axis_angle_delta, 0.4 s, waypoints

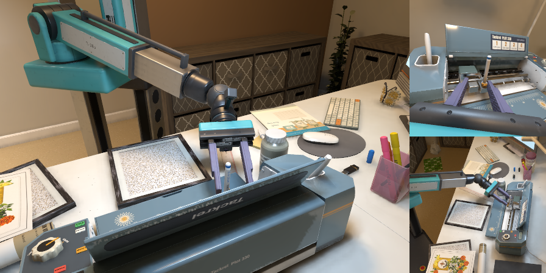R 450 727 86, 86 35 -38, 38 -93 1, 56. Camera 919 828 473, -83 -29 -49, -31 95 -3

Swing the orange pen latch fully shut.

position: -3.7 -2.6 4.0; rotation: -0.28 0.73 0.63 9.3; gripper: 6.4
